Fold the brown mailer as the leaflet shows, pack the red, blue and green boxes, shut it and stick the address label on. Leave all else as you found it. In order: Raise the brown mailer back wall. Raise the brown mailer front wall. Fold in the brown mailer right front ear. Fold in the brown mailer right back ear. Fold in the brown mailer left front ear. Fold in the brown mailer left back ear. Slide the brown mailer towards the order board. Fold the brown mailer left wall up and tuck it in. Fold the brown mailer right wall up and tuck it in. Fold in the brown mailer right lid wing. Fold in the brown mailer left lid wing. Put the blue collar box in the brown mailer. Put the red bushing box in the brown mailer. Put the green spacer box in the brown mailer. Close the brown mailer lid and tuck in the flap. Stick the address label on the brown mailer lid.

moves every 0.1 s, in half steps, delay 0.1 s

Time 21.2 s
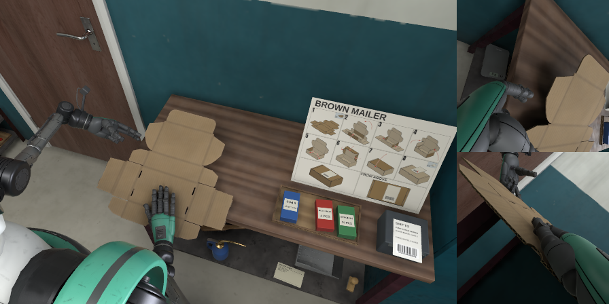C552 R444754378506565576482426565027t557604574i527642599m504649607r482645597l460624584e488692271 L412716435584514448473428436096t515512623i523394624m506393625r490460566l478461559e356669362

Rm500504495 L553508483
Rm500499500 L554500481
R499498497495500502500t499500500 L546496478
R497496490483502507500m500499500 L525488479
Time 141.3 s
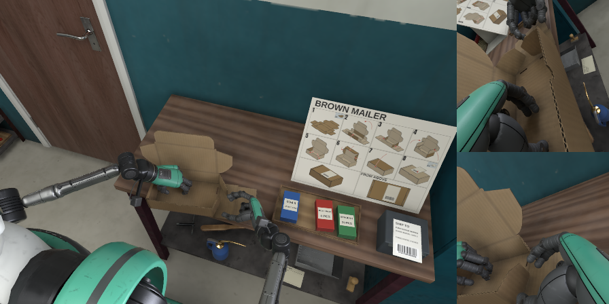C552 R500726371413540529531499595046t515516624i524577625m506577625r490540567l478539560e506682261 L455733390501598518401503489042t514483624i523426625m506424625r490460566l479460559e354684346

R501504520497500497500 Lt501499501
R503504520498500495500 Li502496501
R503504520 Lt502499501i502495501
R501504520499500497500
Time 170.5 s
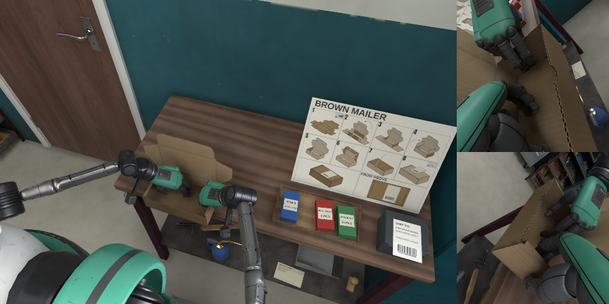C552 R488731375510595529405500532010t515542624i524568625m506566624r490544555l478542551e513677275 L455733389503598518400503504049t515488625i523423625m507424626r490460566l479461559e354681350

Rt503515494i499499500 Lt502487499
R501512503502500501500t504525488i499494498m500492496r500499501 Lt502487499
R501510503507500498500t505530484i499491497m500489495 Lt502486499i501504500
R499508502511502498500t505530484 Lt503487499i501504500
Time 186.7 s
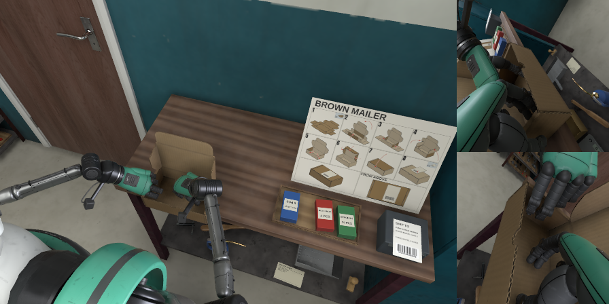C552 R467733382508599515418497557046t515515625i524576626m507576626r490540566l478539560e499686282 L435726387515590540405501532029t515476624i524431625m506431626r490460566l478461560e331679341

hold
R501518498t501497500i502518500m500505500 Lt500495500i500504500m500505500
R499496496t501490499i502525498m500510499 Lt500494500m500506500
R498468493499500496500t501484499i501531496m500513499e503500492 Lt500494500i500504500m500506500
R496430488505502493500t500489500i500517497 Lt500495500i500504500m500506500
R499410472509500493500t499496500i499494501 Lt500496500i500504500m500506500
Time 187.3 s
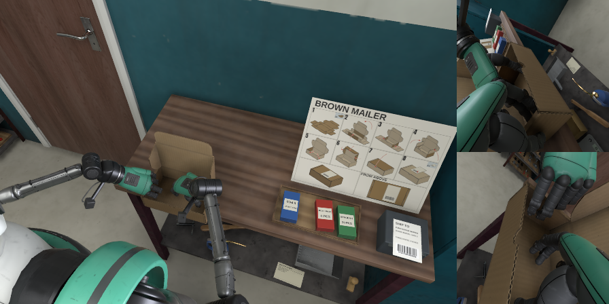C552 R466731382509599514418499557071t516507624i525600624m507586625r490540566l478539560e500686282 L435727387514590540405501532019t515470624i524435625m506437626r490460566l478461560e331679341

R511416453510494491500i499486502 Lt500495500i500504500m500506500
R527434435510490491500i499488502 Lt500495500i500504500m500506500
R542454426509486493500t500501500 Lt500495499i500504500m500506499
R553472434510482495500 L510502501t500500499i500505500m500501499
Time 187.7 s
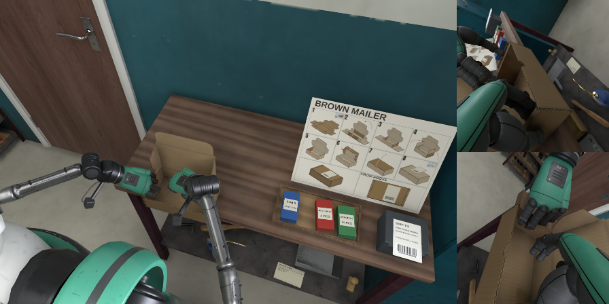C552 R469715374514597522416500555074t515503624i524592625m507590625r490540566l478539560e506683274 L435726387515590540405501532009t515466625i524440625m506443626r490460566l478461560e331679341

R568486471507482498500i500499500e538466458 L530502506i500505500
R576494508504484501500e525476494 L548500513499500502500i500505500
R580498526503484503500e520484516 L556500516t500496499i499501499m500502499
R581498529504484501500 L558500516t501489497i499502498m499505498r500500499l501500498
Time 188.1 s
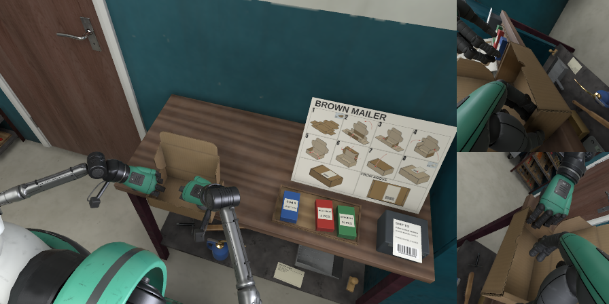C552 R481711366513595529410499545072t515503624i524590625m507590625r490540566l478539560e514676264 L440727388514591540405501532008t515468624i524445626m507444625r490460566l478461560e336681343

R580498526504486501500 L557502514t502483495i498505498m499508497r500500497
R567494522504488501500 L557500512t502481494i498507498m499508497l501500497
R536496511 L555500513t502484494m500508496r500500497
R511498504 L555500513500498500500i499508497r500500497l501500497
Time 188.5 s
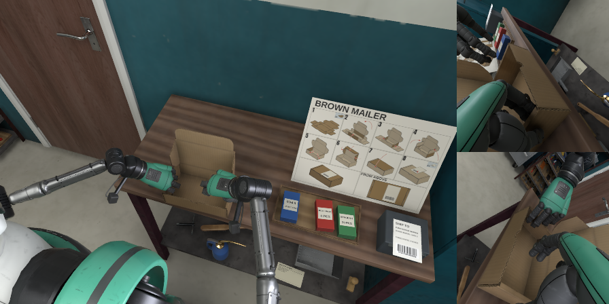C552 R496710372508594533406496535072t515503624i524590625m507590625r490540566l478539560e518673268 L452727391514591540405500532004t515465624i523444625m506445625r490460563l479461557e347682346

L555500513r500500497
L557500514t501484495r500500497l500500498
L557500514r500500497l500500498
L548500513502500501500
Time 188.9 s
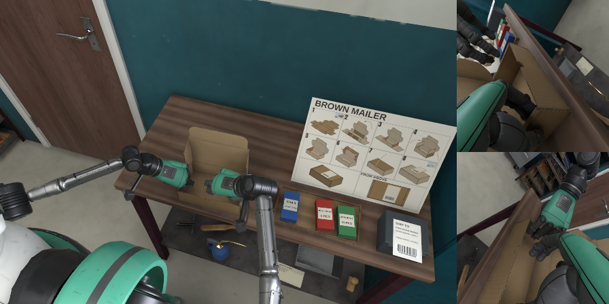C552 R498710372508594533406496534072t515503624i524590625m507590625r490540566l478539560e518673269 L463727394513591540405500531004t515465624i524445625m507446625r491460560l479461554e359682349

L528500506r499499498l500499498
hold
hold
Li498506497r500499499l500499499
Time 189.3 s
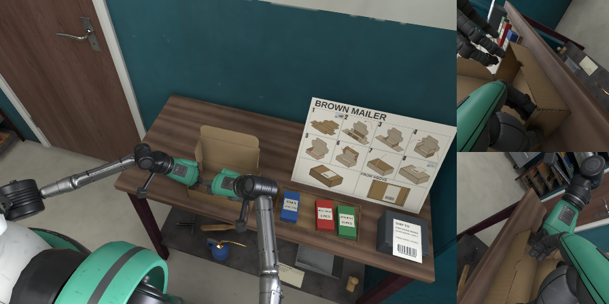C552 R498710372508594533406496534072t515503624i524590625m507590625r490540566l478539560e518673269 L470727395513591540405499531004t515465624i524445625m507446625r490460557l479460552e366681350

hold
hold
R501500498 L498500499r500498499l500499500
R499500497
hold
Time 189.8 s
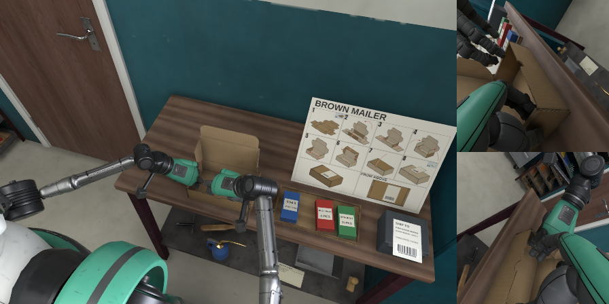C552 R498710372508594533406496534072t515503624i524590625m507590625r490540566l478539560e518673269 L469727395513591540405500531004t515465624i523445625m507445625r490458556l478458551e365681350

L498500499
hold
Lt501486496i499506498m499507497
L500498500500498500500t500494498i500503499m499503498
Lt500501500i500499500m500499500
L500498500500498500500t500501500
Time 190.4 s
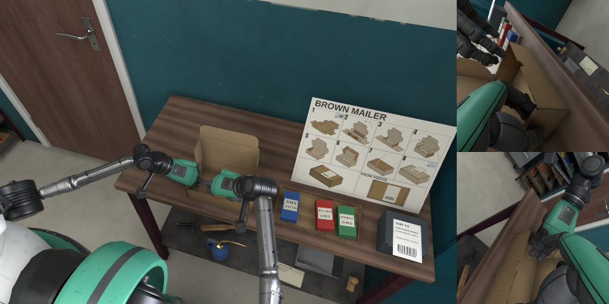C552 R498710372508594533406496534072t515503624i524590625m507590625r490540566l478539560e518673269 L469727395513591540405500531005t515465624i523444625m507445625r490457556l478458551e365681350

L500494500500496500500t500501500i500498500m501498500
L497476497t500502500i500498500m500498500
L494452492t500504500i500496500m500495500
L478436484494496498500t500509500i500490500m500489500r500501502l500500503
